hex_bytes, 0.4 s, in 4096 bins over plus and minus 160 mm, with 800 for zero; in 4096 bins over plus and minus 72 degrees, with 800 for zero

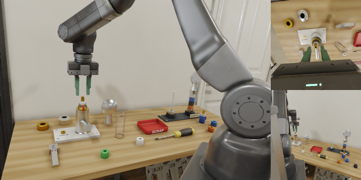R -191 230 746, 0 100 0, 90 0 43, 30. Base. Camera 415, 2 26 96, 100 -8 0

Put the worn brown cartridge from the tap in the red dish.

8058018C6800800800BA3800800800
